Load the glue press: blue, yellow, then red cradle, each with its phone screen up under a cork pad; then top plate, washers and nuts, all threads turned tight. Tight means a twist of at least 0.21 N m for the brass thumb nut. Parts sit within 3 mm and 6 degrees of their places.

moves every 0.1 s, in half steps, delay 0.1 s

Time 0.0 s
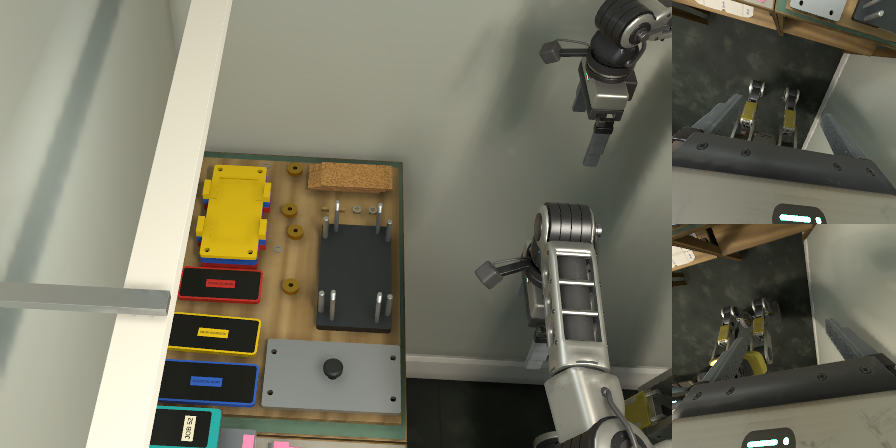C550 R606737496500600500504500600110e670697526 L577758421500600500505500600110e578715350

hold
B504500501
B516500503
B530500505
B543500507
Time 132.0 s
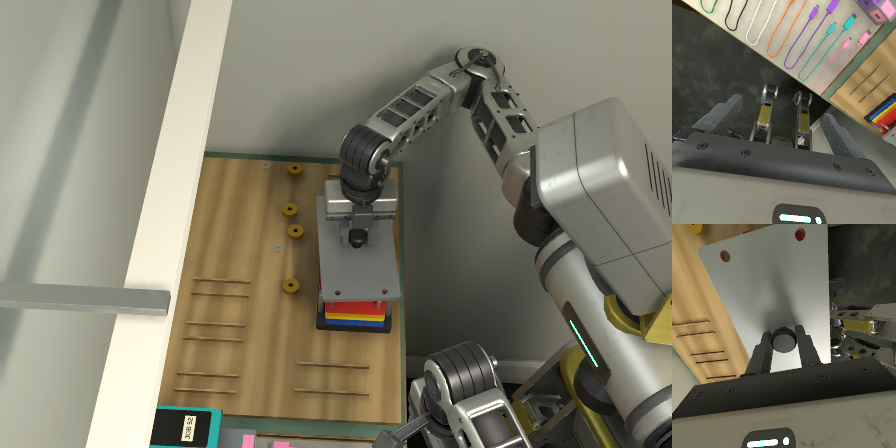C550 R520787482500600500600500504032e569741535 L540758369500600500469500595110e572719306

R504506509
R500506502500502500500
hold
R500498500
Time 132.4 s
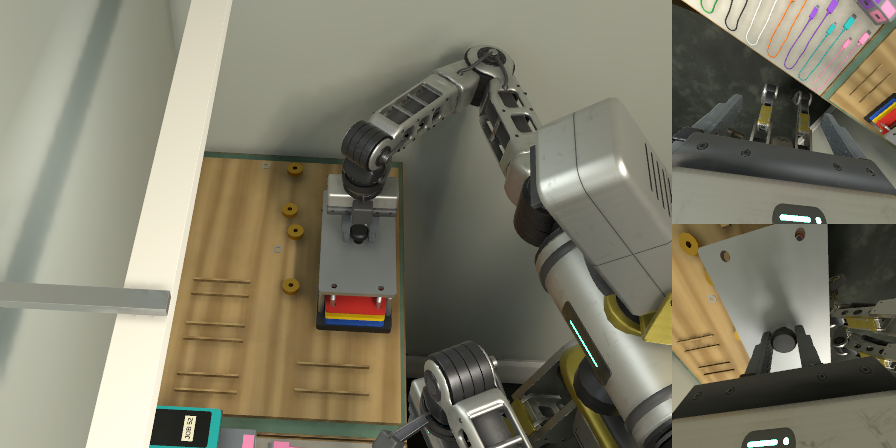C550 R521789485500600500600500497032e572741535 L540758369500600500469500595110e572719306

hold
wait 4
R500498500
R502502500
R502506500
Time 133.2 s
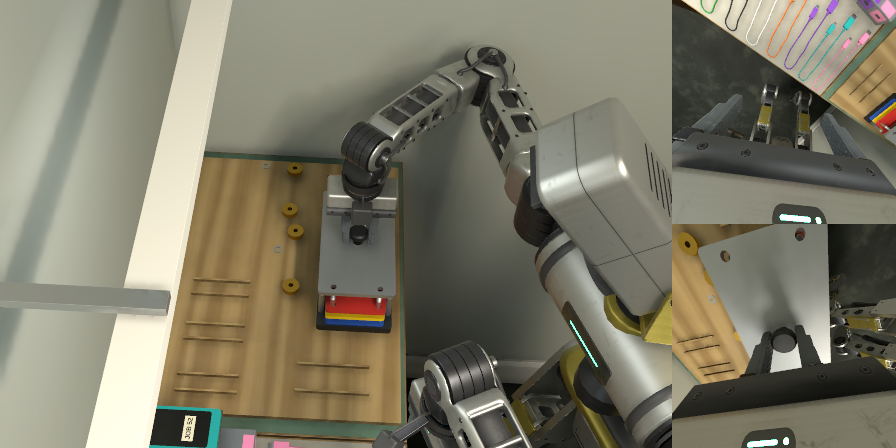C550 R521790485500600500600500497032e572741535 L540758369500600500469500595110e572719306

R500506500
R500506500
R502508500
R502508500
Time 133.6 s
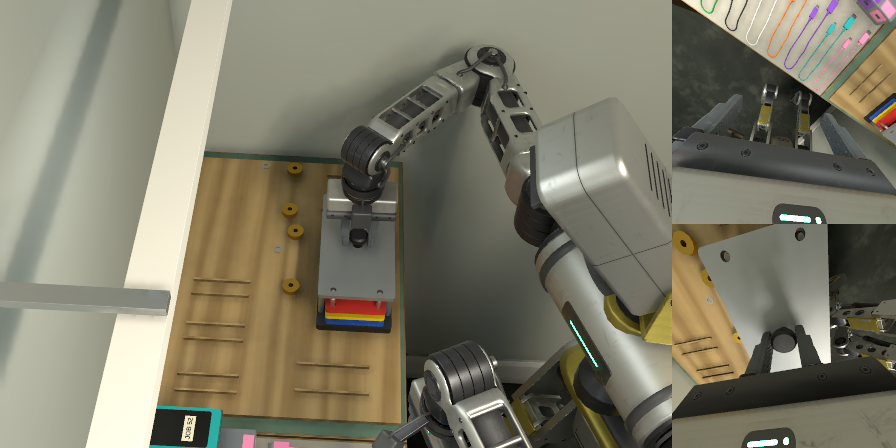C550 R521792485500600500600500497032e573741535 L540758369500600500469500595110e572719306

R500506498
R500506498
R500506500
R500506500
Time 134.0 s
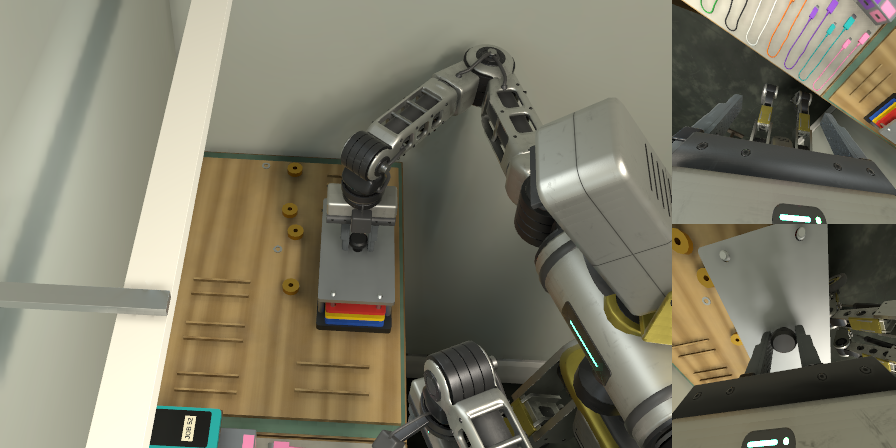C550 R521794485500600500600500497032e573741535 L540758369500600500469500595110e572719306

R500508500
R500508500
R500506500
R502502500
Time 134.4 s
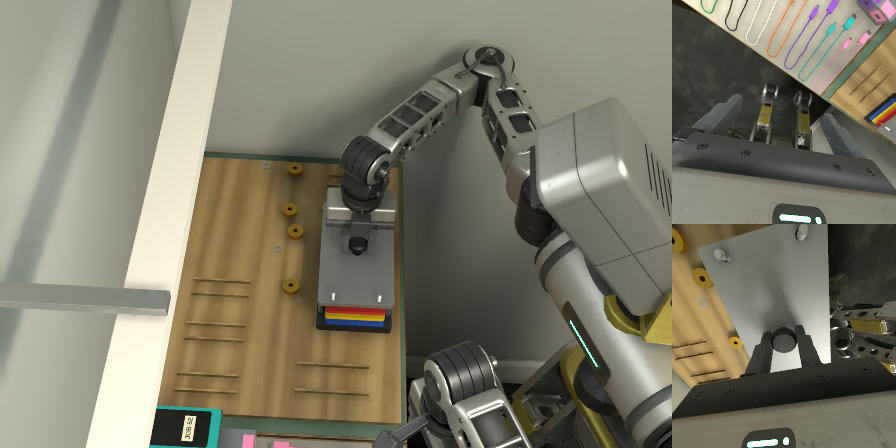C550 R521797485500600500600500497032e573741535 L540758369500600500469500595110e572719306

hold
hold
hold
R500500500500502500511
hold
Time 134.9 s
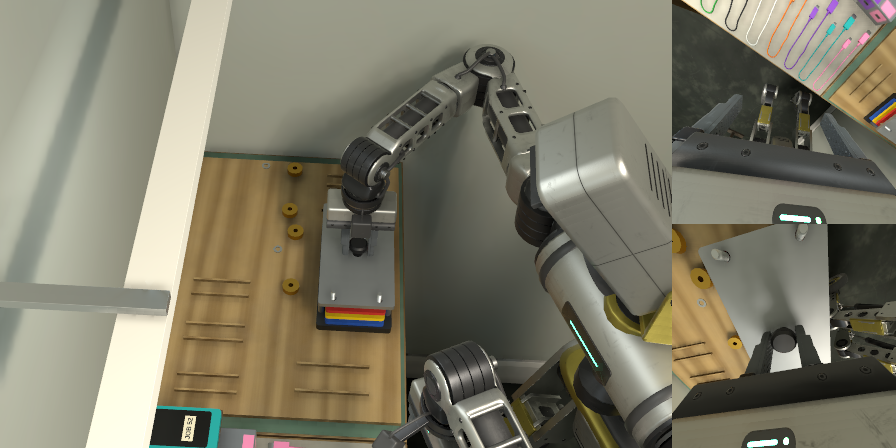C550 R521797485500600500600500497032e573741535 L540758369500600500469500595110e572719306

hold
hold
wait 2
R500492500
R500480500
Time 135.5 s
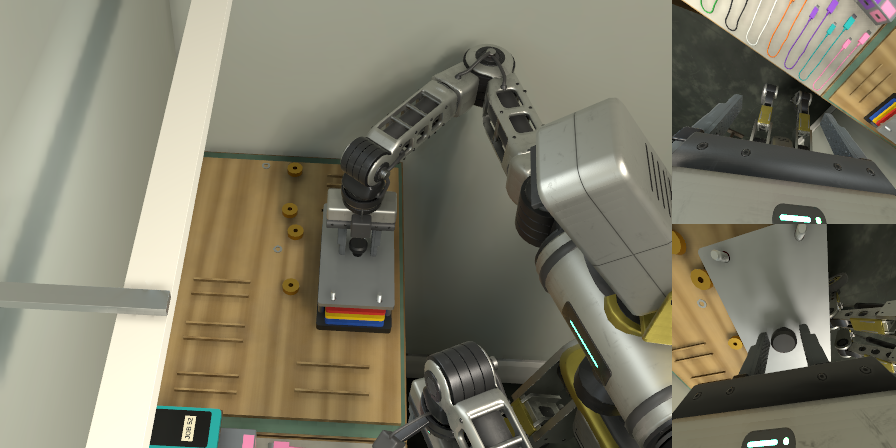C550 R521797485500600500600500496043e573741535 L540758369500600500469500595110e572719306

R500470500
R500466500
R500472502500496500500
R501482506500492500483
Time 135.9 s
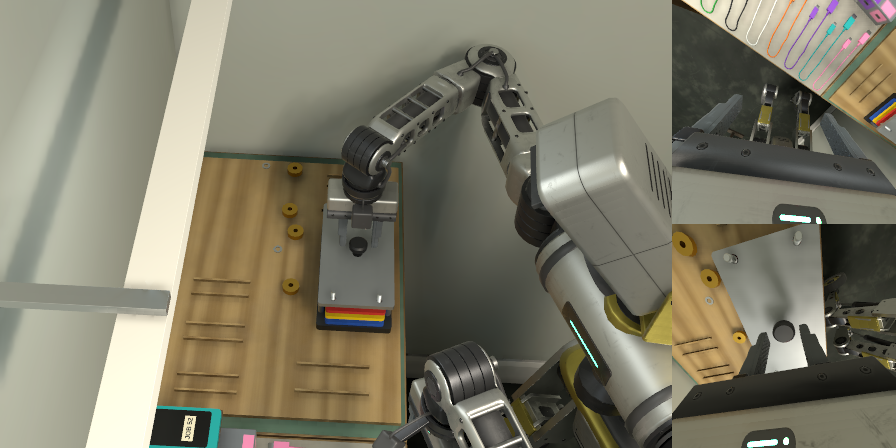C550 R521791485500600500600500496043e573741535 L540758369500600500469500595110e572719306

R504488522500488500500
R509492537500482500500
R514498552500474500500
R514504565500468500500e556506506 Le500500498
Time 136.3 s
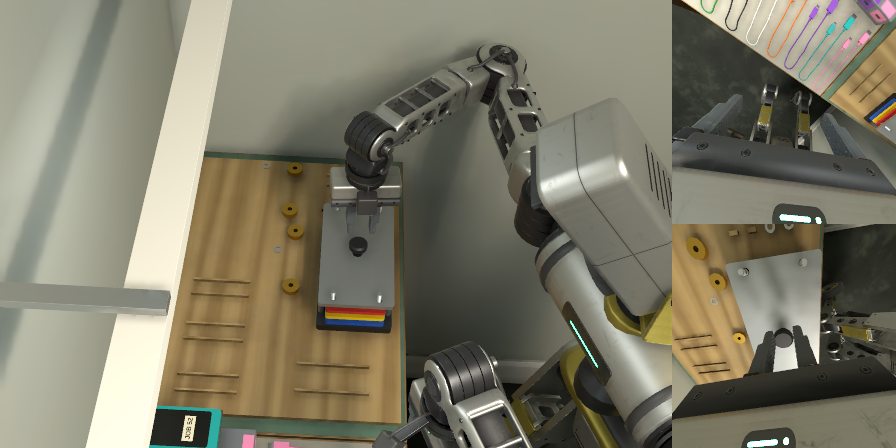C550 R522788491500600500600500508026e577741536 L540758369500600500469500595110e572719306

R515506570500466500500
R517508570500466500500
R517510570502466500500
R517510570502466500500
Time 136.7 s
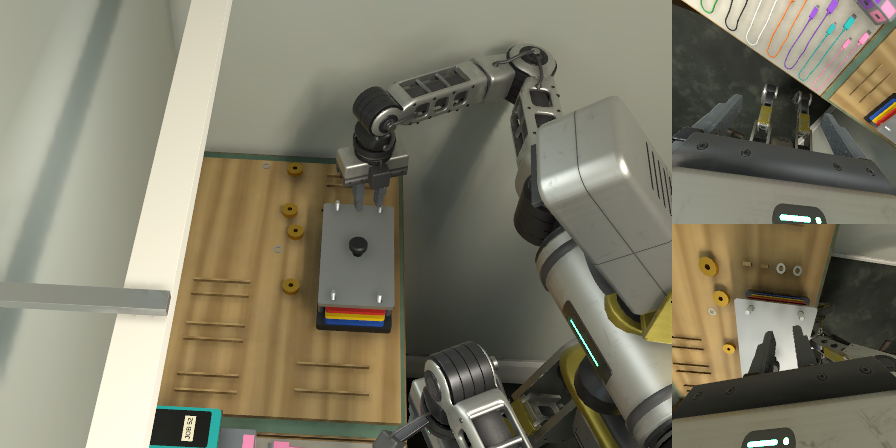C550 R526790506500600499594500533026e590741537 L540758369500600500469500595110e572719306

R514516567500466500500e538504497
R513526561500466500500e530506497
R510544545500466500500e522502498
R507558529502466500500e512498500
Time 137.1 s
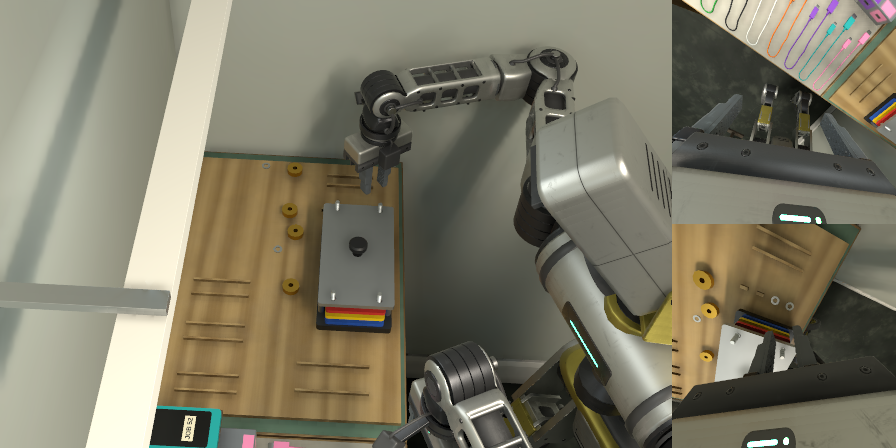C550 R529795520500600499583500556026e599742536 L540758369500600500469500595110e572719306

R503556516502470500500e502500502
R501546508500476500500e500502500 Le500500498
R500532502500484500500
R500518500500492500500
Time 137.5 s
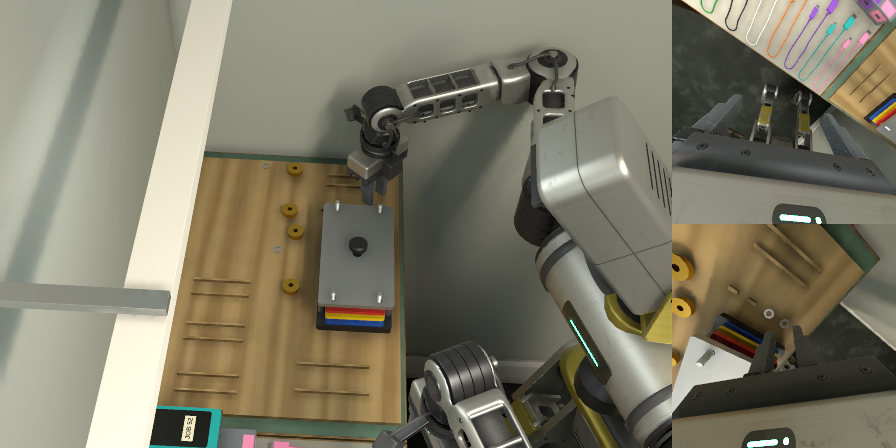C550 R530806524500600500569500572026e600742536 L540758369500600500469500595110e572719306

R500508500500496500500
R500502500
hold
hold
hold
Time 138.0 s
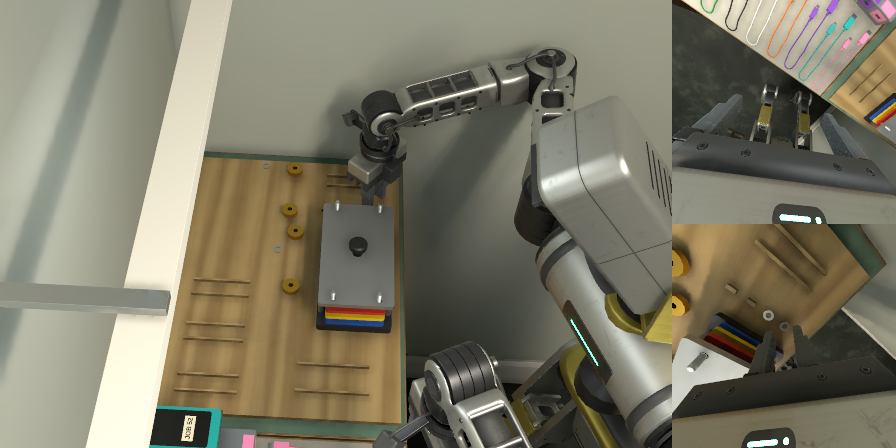C550 R530808524500600500567500574026e600742536 L540758369500600500469500595110e572719306

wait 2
R500510500
R500520500
R502526500
R502526500
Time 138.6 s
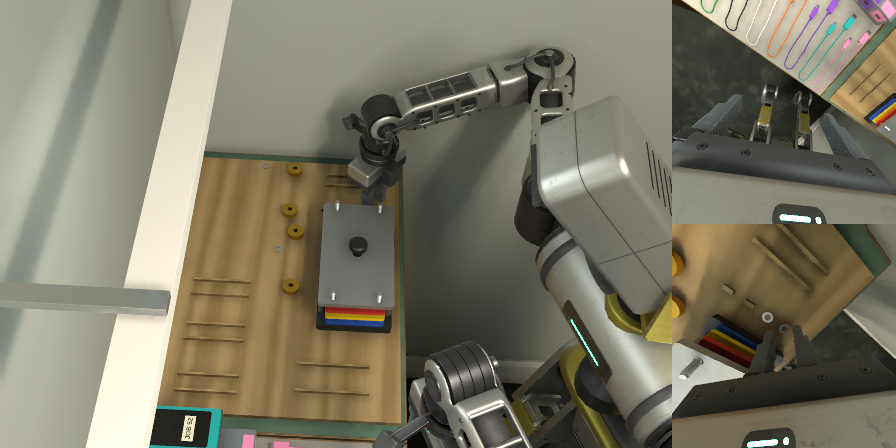C550 R530811524500600500567500574026e600742536 L540758369500600500469500595110e572719306

R500522502
R500514500
R500506500
hold
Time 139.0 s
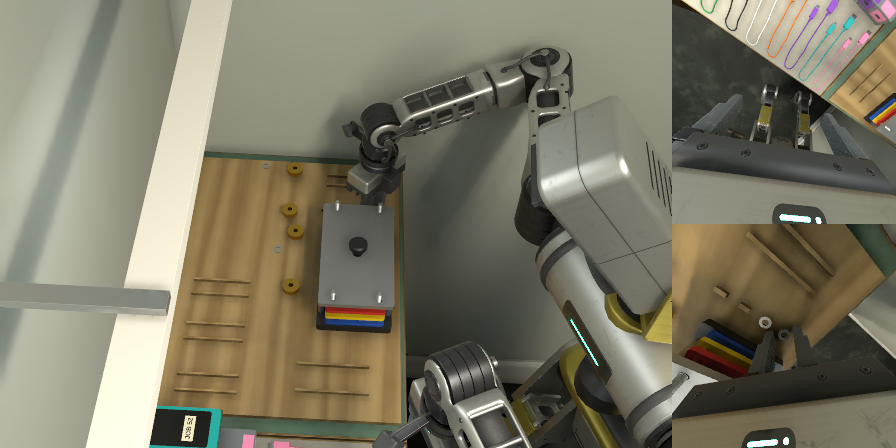C550 R530815524500600500567500574026e599741536 L540758369500600500469500595110e572719306

hold
R500500500500500500475
hold
hold
hold
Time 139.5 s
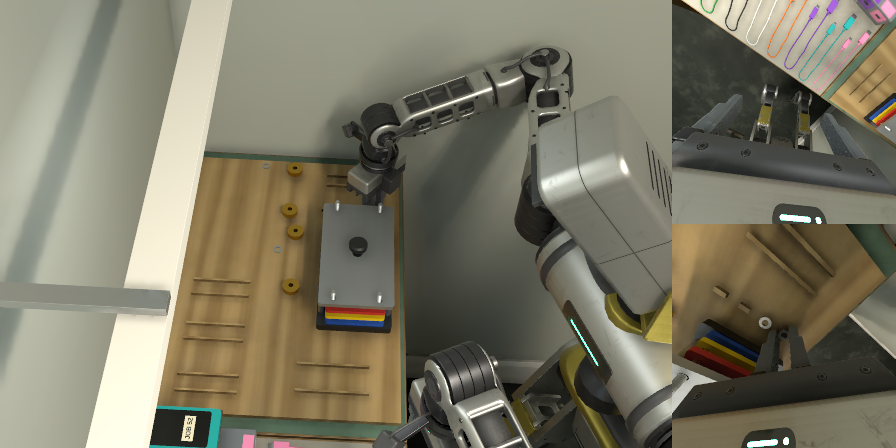C550 R530815524500600500567500574015e599741536 L540758369500600500469500595110e572719306

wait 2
R500492500
R500484500
R500484500500504500500
R500486500500508500500
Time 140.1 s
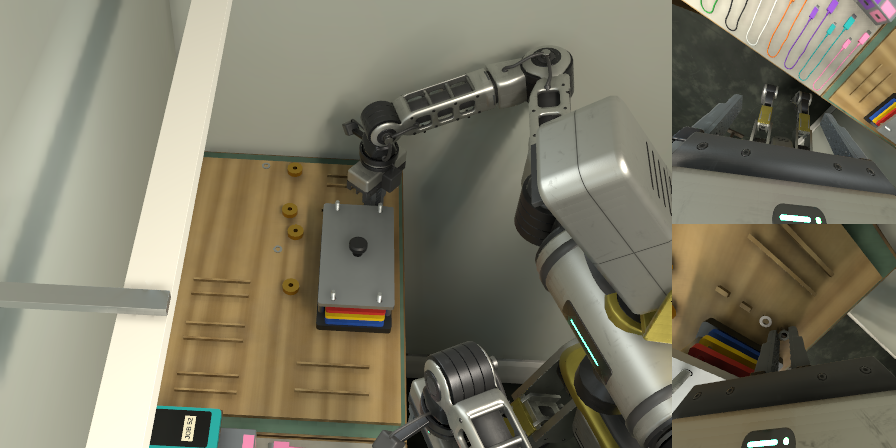C550 R530813524500600500567500574015e599741536 L540758369500600500469500595110e572719306

R500480498500514500500e506506499
R499472496500520500500e506508499
R501462494500528500500
R501456492500534500500
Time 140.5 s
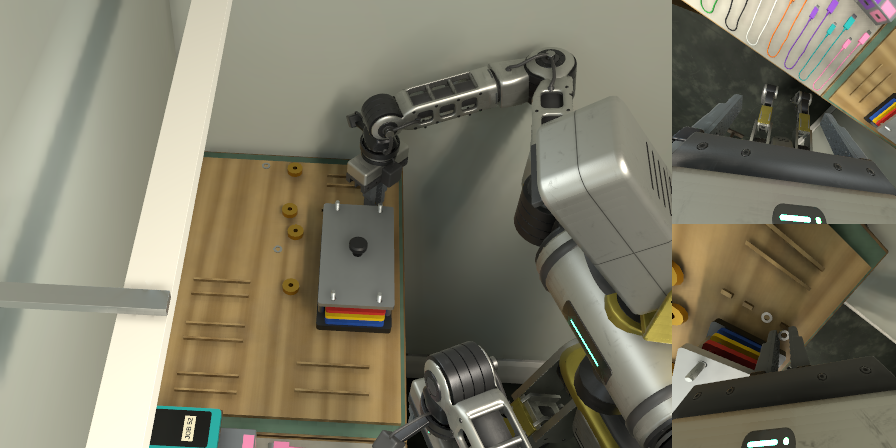C550 R530809523500600500574500567015e600742536 L540758369500600500469500595110e572719306

R502456487500536500500
R503458483500536500500
R504460477500534500500
R503462473500534500500e496504501
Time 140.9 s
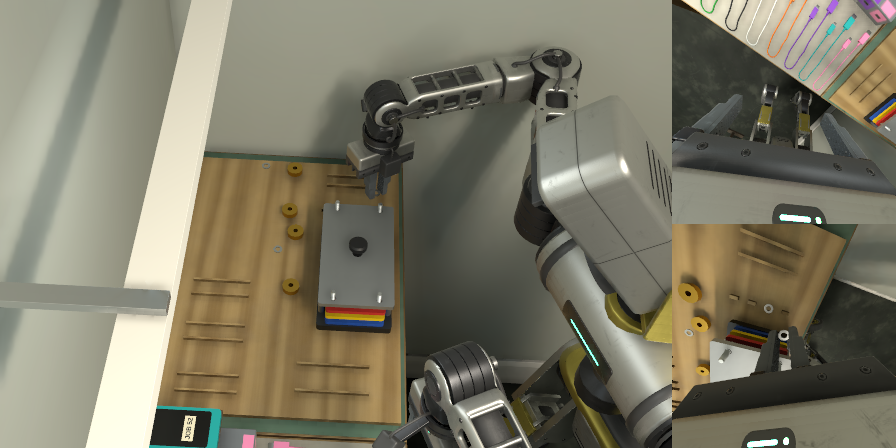C550 R530799521500600500590500545015e601741536 L540758369500600500469500595110e572719306

R503464469500534500500e492506501
R502468467500534500500e488502502
R503474469500530500500e488498502
R501482473500524498500e486500502
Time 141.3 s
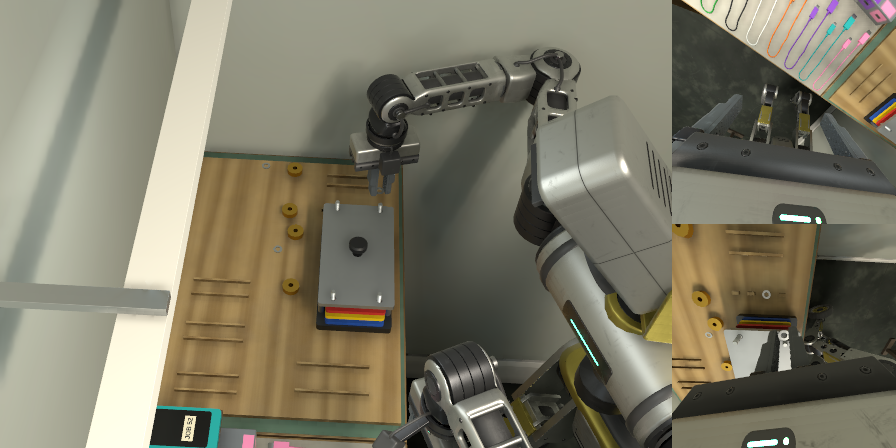C550 R531791514499600500598500520015e600742536 L540758369500600500469500595110e572719306

R501488482500518500500
R500494488500510500500
R501498494498504500500
hold
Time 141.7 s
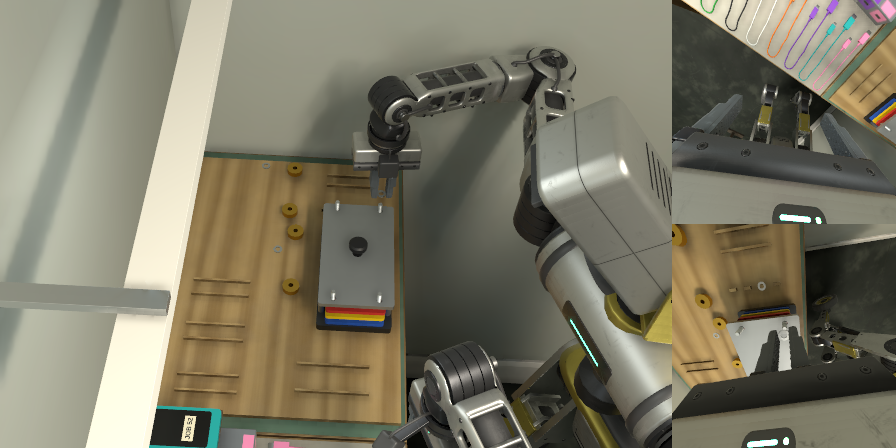C550 R531788510500600500600500506015e598742536 L540758369500600500469500595110e572719306

R500500500500500500500
hold
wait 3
R500510500
R500520500
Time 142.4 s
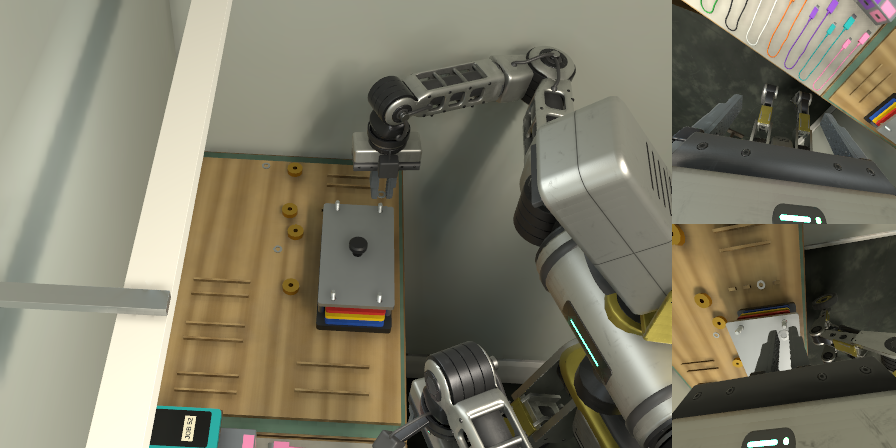C550 R531788509500600500600500505015e598742536 L540758369500600500469500595110e572719306

R500522500
R502522500
R500520500
R500516500
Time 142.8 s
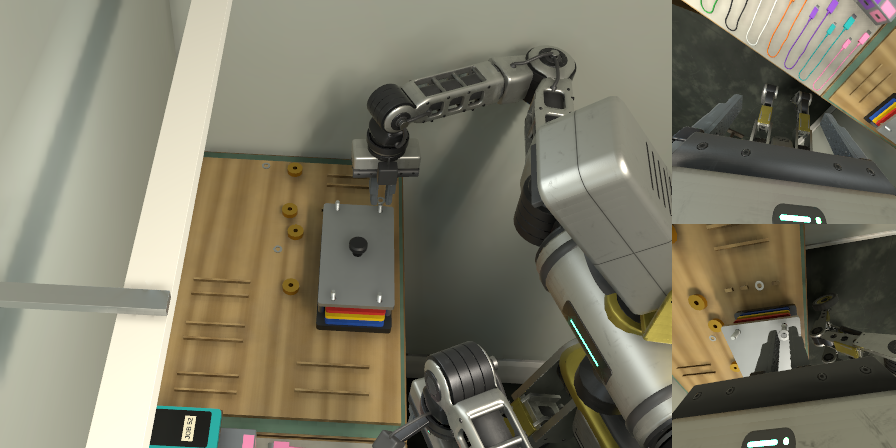C550 R531792509500600500600500505015e598741536 L540758369500600500469500595110e572719306

R500514500
R500516500
R500520500
R500518500500500500511
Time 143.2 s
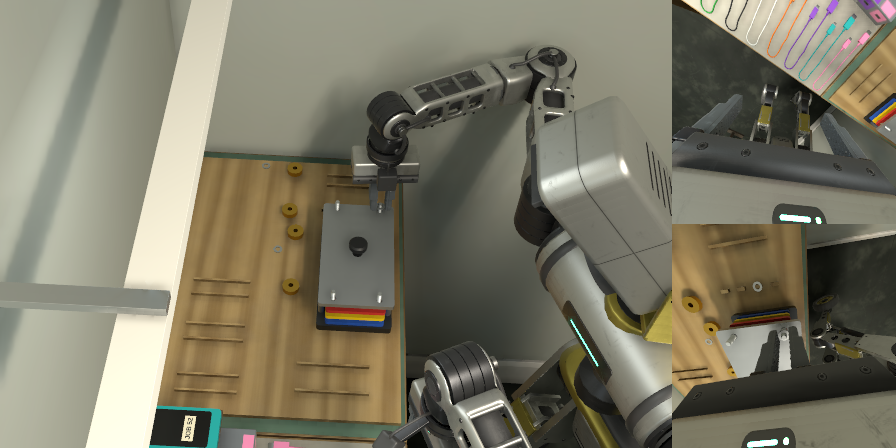C550 R531796509500600500600500505015e599741536 L540758369500600500469500595110e572719306

R500510500
hold
hold
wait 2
R500490500
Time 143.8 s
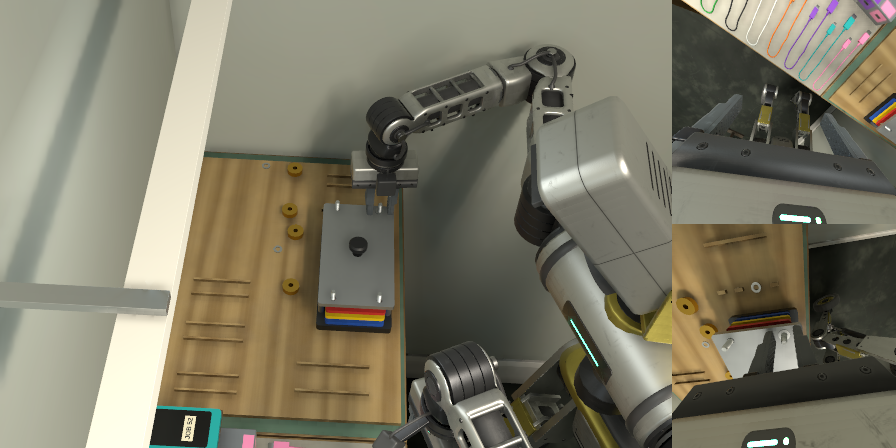C550 R531799509500600500600500505026e598741536 L540758369500600500469500595110e572719306

R500480500e502506502
R500474500e500508500
R500470500e498506500
R499472504
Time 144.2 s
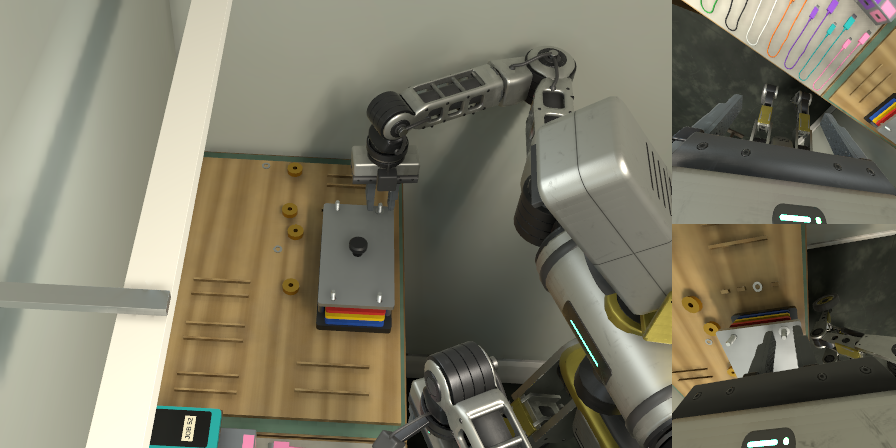C550 R531795509500600500600500505026e599742536 L540758369500600500469500595110e572719306

R494480509
R484494523
R477512539
R468536550
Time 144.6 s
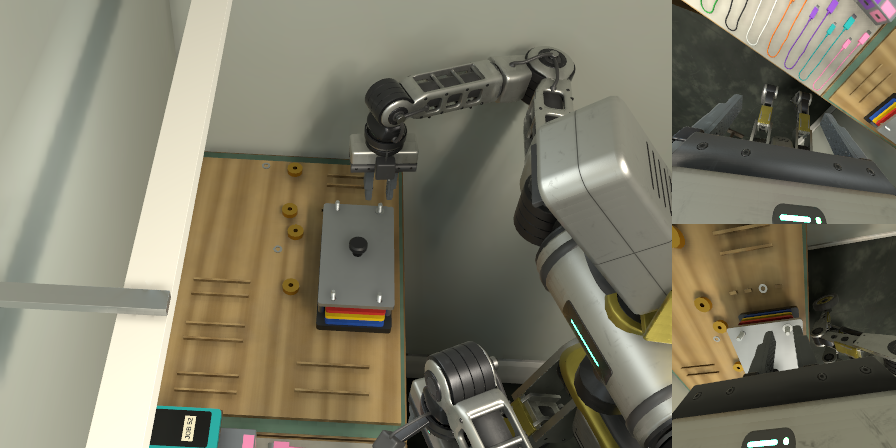C550 R530790512500600500600500505026e598742536 L540758369500600500469500595110e572719306

R465554553
R473560541
R486560525e486504502
R494546513e494506501 Le502494500
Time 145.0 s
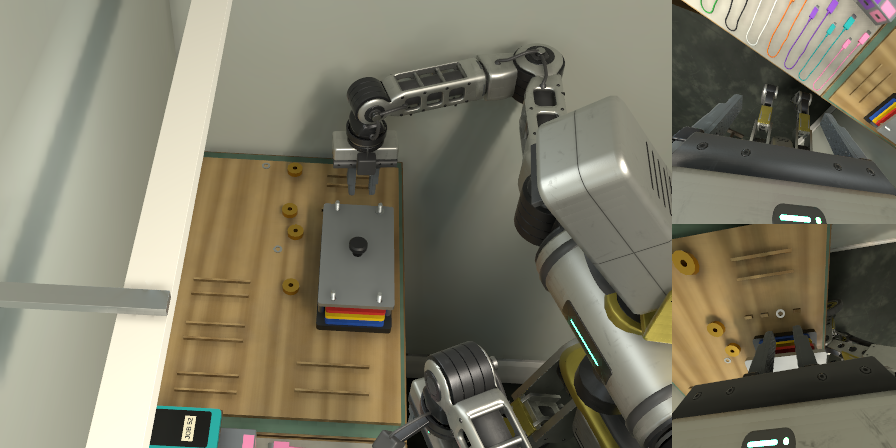C550 R523801522500600500600500505026e594741537 L540758369500600500469500595110e572719306

R499528504e496504501
R500512500
hold
hold
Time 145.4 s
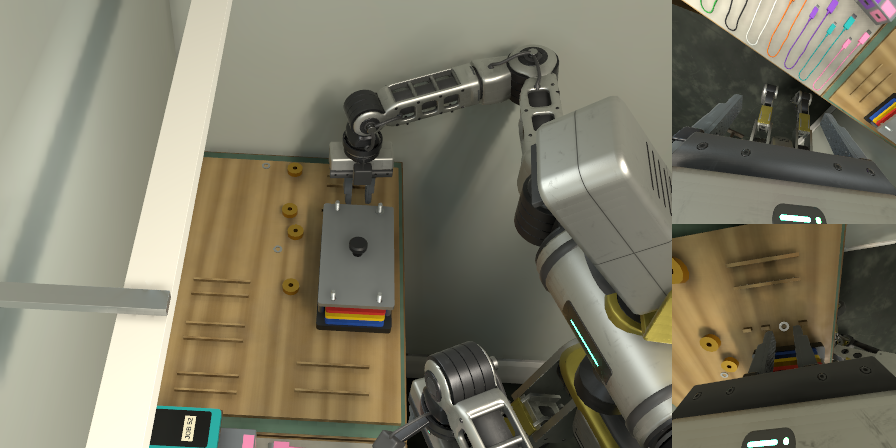C550 R522808524500600500600500505026e593742537 L540758369500600500469500595110e572718306

hold
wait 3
R500502500500502500494
R500504500500504500500
R500506502500508500500
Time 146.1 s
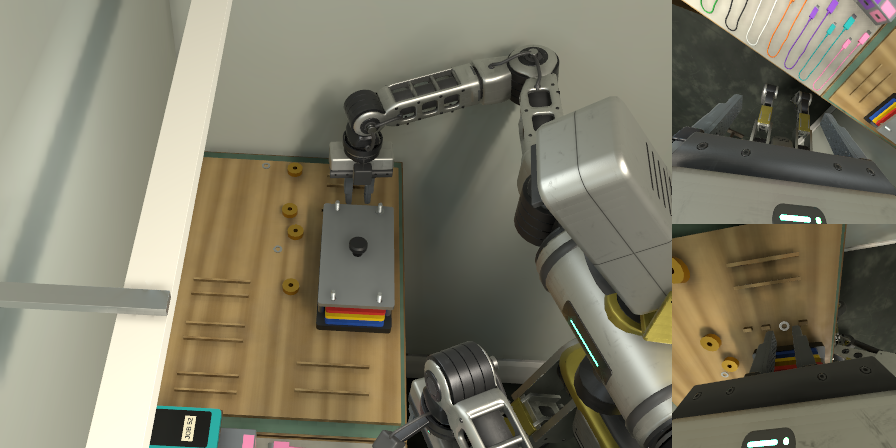C550 R522808524500600500600500505020e593742537 L540758369500600500469500595110e572718306

R500508502500512500500
R500510502500514500500
R500512502500514500500
R500512502500514500500
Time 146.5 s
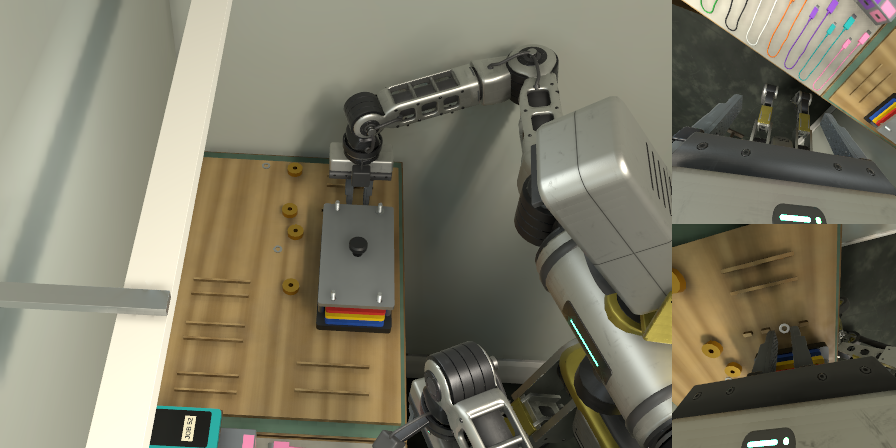C550 R522810524500600500600500497020e592741537 L540758369500600500469500595110e572718306

R500510502500514500500
R500510502
R500512502
R500512500
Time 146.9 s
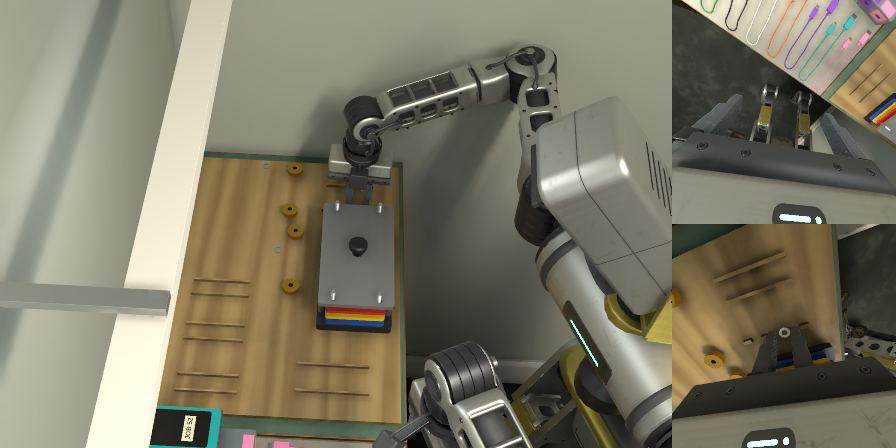C550 R522812525500600500599500488020e592741537 L540758369500600500469500595110e572718306

R500510500
R500510500
R500510500
R500506502
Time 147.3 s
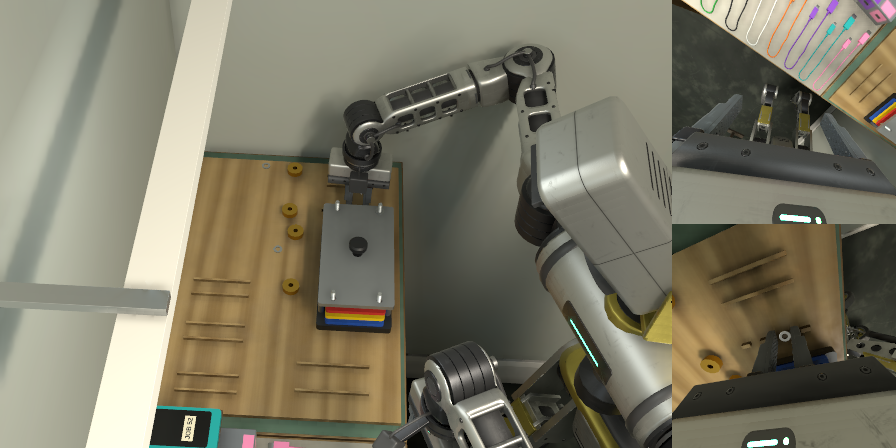C550 R522815525500600500599500488020e591741537 L540758369500600500469500595110e572718306

hold
hold
R500500500500500500494
hold
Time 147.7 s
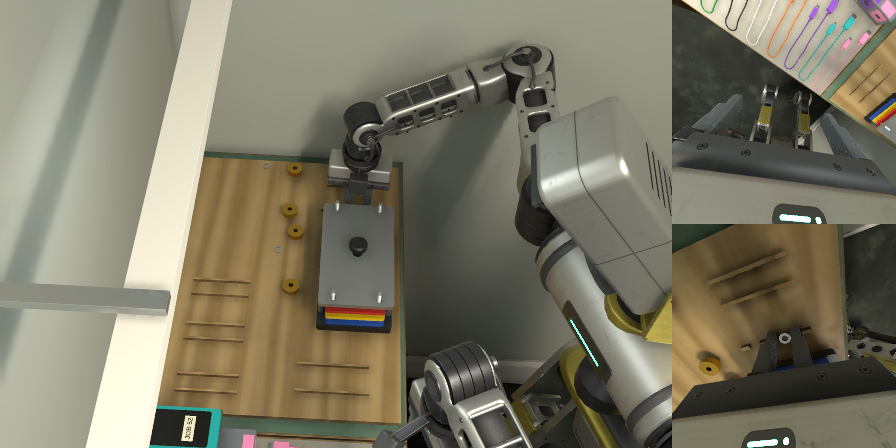C550 R522816525500600500599500488020e591741537 L540758369500600500469500595110e572718306

hold
R499500496
R501500492
R500498488
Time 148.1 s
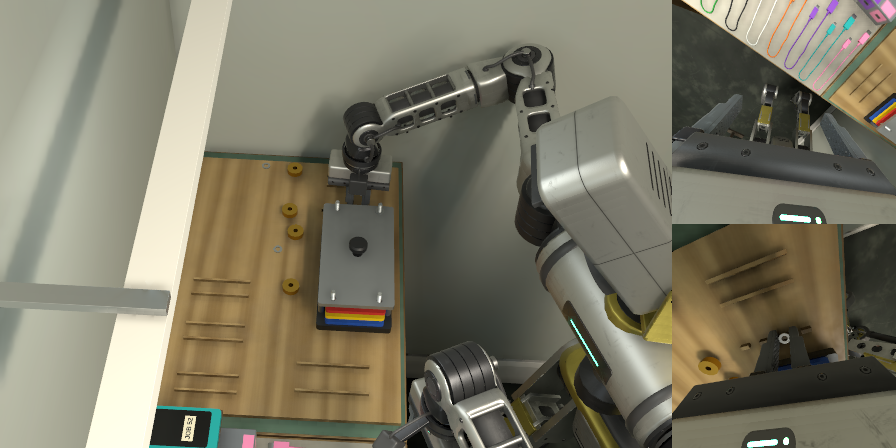C550 R522816524500600500599500488016e591741537 L540758369500600500469500595110e572718306

R498500488
R498502490
R498502490
R498502490
